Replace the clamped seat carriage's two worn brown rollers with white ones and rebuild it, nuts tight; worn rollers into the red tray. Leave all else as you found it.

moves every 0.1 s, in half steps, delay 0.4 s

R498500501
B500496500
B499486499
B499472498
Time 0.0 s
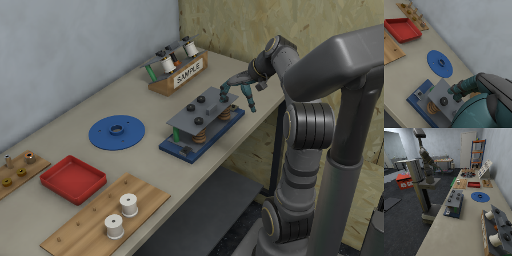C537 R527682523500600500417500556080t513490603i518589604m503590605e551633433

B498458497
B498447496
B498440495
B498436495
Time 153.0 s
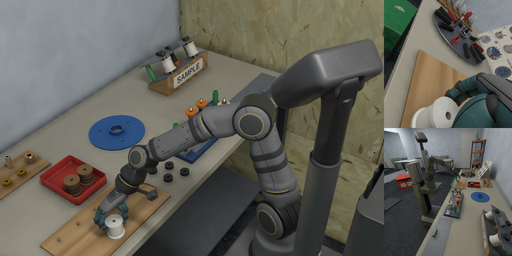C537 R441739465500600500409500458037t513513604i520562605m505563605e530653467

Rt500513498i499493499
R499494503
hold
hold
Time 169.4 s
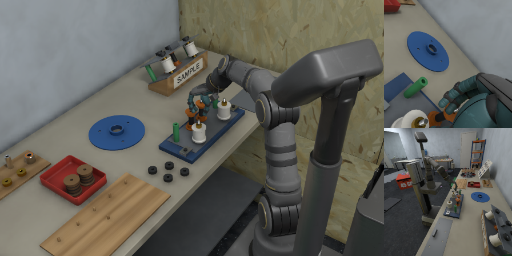C537 R500714561500600500419500558026t513520604i520558605m506558605e545652475

B486440501
B487444501
B489453500
B492465500
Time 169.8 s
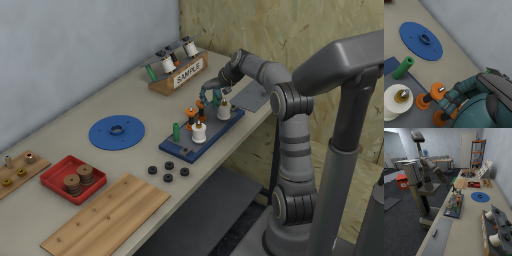C537 R512714571500600500419500558026t513520604i520558605m506558605e557652485

B495479500
hold
hold
hold
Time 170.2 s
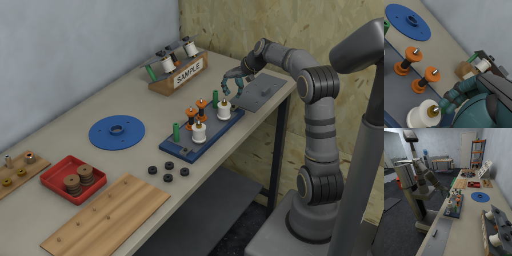C537 R529715586500600500418500558026t513520604i520558605m506558605e574652501

hold
hold
hold
hold
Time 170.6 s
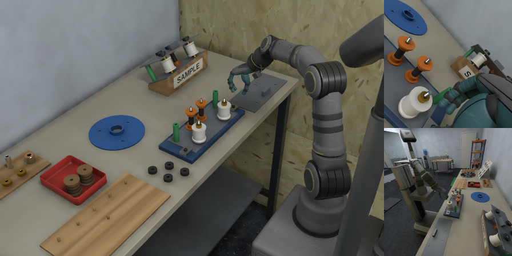C537 R534714590500600500418500558026t513520604i520558605m506558605e578652504

R516500523502500503500
R533502548505500507500t500498500i500502500m500502500
R556510581508500512500
R570518605510500515500i500502500
R582530621514500520500
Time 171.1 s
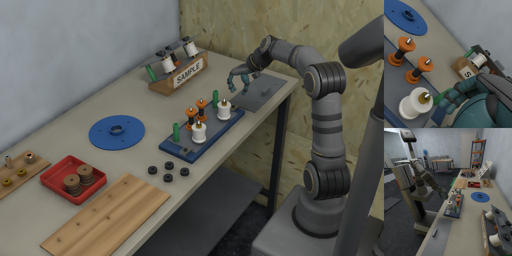C537 R534715590500600500419500558026t513520604i520558605m506558605e578652504

R588538627516500523500
R591546627519502524500
R591554627520502525500
R587564622519502524500
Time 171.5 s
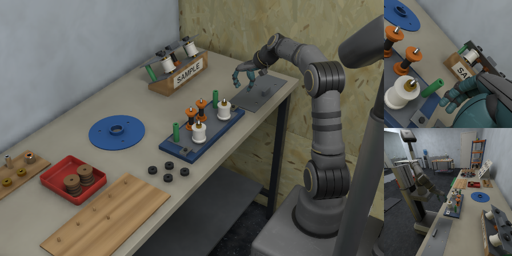C537 R540716600495600503419495558029t513518604i520560606m506560605e580655510

R583574616519502524500
R568582594515502519500
R551584570513500515500
R528562541
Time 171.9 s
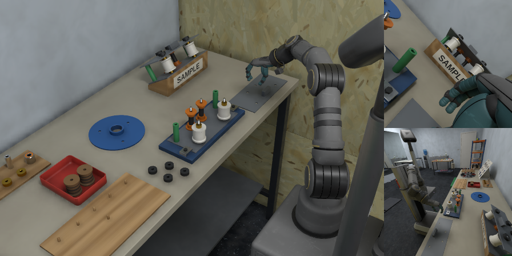C537 R553722619484598511420480557030t513518604i520560606m506560605e587666525

R515538521
hold
R501504502501502502500
hold
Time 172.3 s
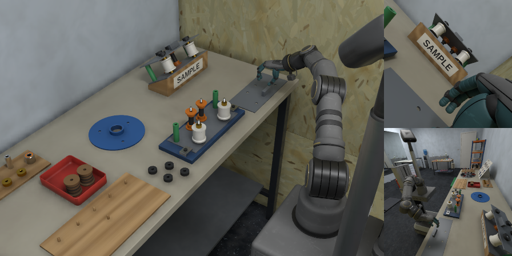C537 R564733635473594519423467555030t513518604i520560606m506560605e594684537

hold
hold
R500514500
R502528499
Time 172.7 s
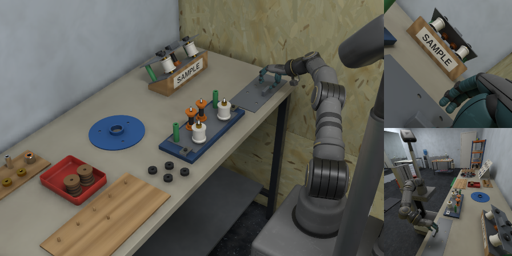C537 R566738638471593521424464554030t513518604i520560606m506560605e595690540

R502540499
R502540499t500503500i500496500m500497500
R500530500t500505500i500494500m500495500
hold
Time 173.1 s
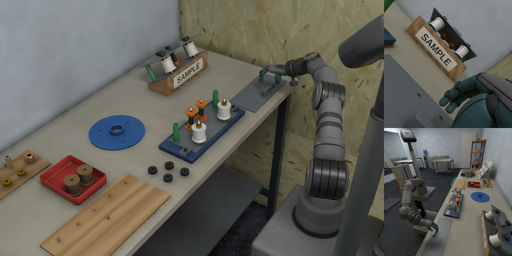C537 R566738638471593521424464555030t513518604i520560606m506560605e595689539

Rt500504500i500494500m500495500
Rt500504500i500494500m500495500
Rt500504500i500494500m500495500
Ri500494500m500495500
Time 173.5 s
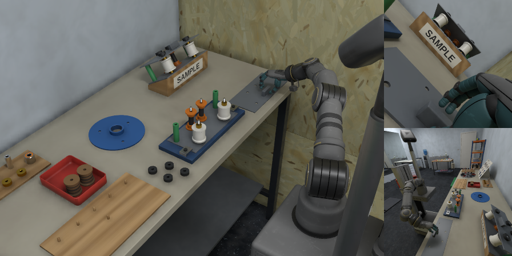C537 R567744638471593521424464555026t513520604i520558606m506558605e596692540

Rt500504500i500499499m500495500
Rt499500500i499497499m500499500
Rt500507498i499495498m499497498
Rt501513496i498491498m499494497
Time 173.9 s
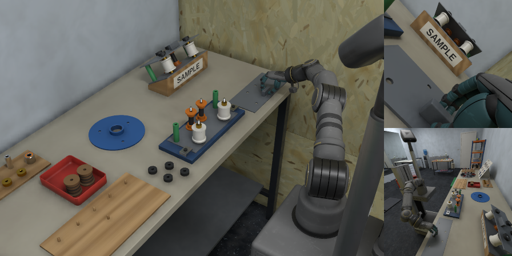C537 R567745638471593521424464555015t513524604i520551606m506552605e596692540

Rt502517494i498489496m499492496
hold
R500492500t502517494i498489496m500492496
R500484500
R499470498
R499460498
R499466498
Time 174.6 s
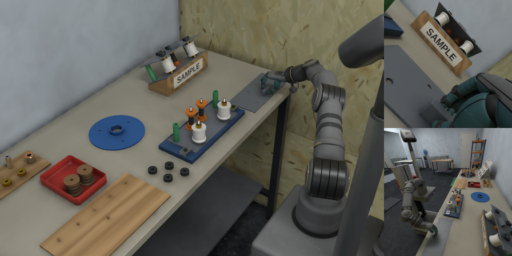C537 R567745638471593521424464555010t513527604i520549606m505550605e596692540

R500474500
hold
hold
hold
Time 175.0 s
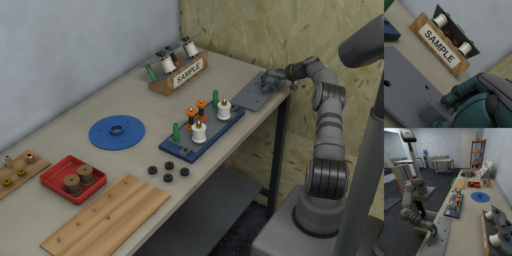C537 R567742638471593521424464555010t513527604i521549606m506550605e596691540

R499496498
hold
hold
R499480498
